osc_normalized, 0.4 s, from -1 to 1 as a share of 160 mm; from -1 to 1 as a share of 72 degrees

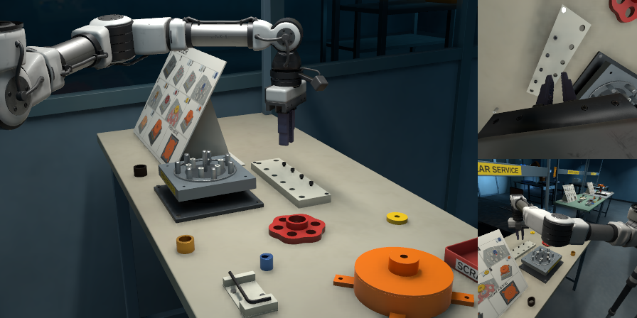R 816 106 116, 0 0 -100, -78 -63 0, 16. Base. Camera 266 -967 490, 36 87 -33, 92 -39 -3

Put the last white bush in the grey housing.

[0.000, 0.000, 0.000, 0.000, 0.000, 0.000, 0.70, 0.040, 0.150, 0.000]
